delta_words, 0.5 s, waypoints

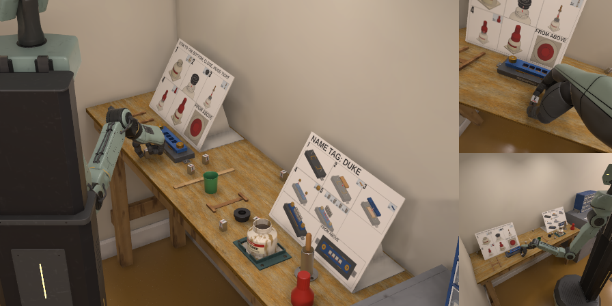R -295 1342 2235, -16 94 31, 89 0 45, 14, tips 20 33 148, 20 80 149, 8 52 88, -13 48 79. Base. Camera 1366, 0 52 86, 100 0 0

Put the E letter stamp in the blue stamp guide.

R right 1 up 10 away 4 tipnear 18 ccw 2 tipright 9 open 3t500498500i500502500m499500502r500500501
